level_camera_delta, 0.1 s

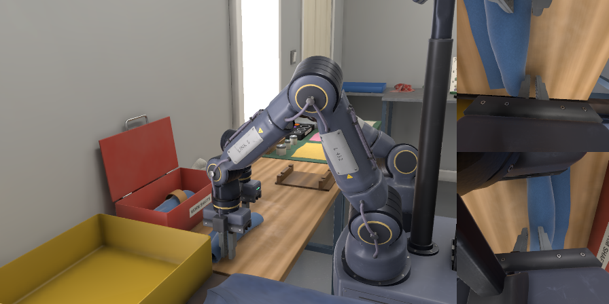R 13 510 1060, 0 100 0, -89 0 46, 21. L -20 541 951, 0 100 0, 89 0 -46, 11. Camera 560, -1 28 96, 100 4 0

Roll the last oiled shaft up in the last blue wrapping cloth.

R491503505500500500501 L500500500500500500500
